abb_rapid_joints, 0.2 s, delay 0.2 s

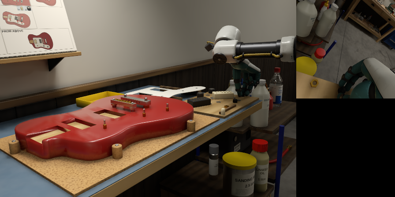R joints 8 44 75 8 -101 110, 316 -634 23, 0 0 -100, -54 -84 0, 10, tips 15 35 125, 24 60 125, 6 59 126, -10 40 66, -22 39 59. Torso joints 442. Base. Camera 221 414 258, 40 -89 -24, -91 -40 -4
MoveAbsJ [8.1,43.7,75.3,8.3,-100.9,110.1], vmax, fine, tool0;
g_MoveTo 9.9;
Set_thumb [15.0,34.6,124.8];
Set_index [23.6,60.1,125.4];
Set_middle [6.4,58.8,125.6];
Set_ring [-9.9,40.3,65.6];
Set_little [-21.5,39.3,59.2];
Set_torso [441.9];
Set_base [0.0,0.0,0.0];

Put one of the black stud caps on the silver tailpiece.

g_MoveTo 0.0;
Set_thumb [16.0,46.8,120.3];
Set_index [23.1,55.3,123.6];
Set_middle [6.5,53.9,122.9];
Set_ring [-9.9,40.3,62.6];
Set_little [-20.5,39.3,56.2];
Set_base [-0.1,-0.1,0.0];
